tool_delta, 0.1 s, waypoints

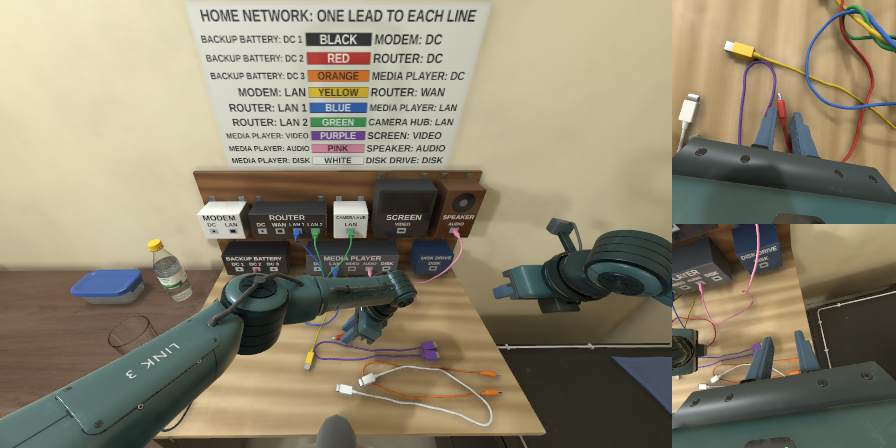R 343 373 306, 0 87 50, 100 0 0, 30. L 27 572 341, -50 87 4, 14 4 99, 21. Base. Head 0 34. Camera 590, 0 56 83, 100 0 0

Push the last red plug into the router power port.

R500500500 L498500503499500501500 B500500500 E500498
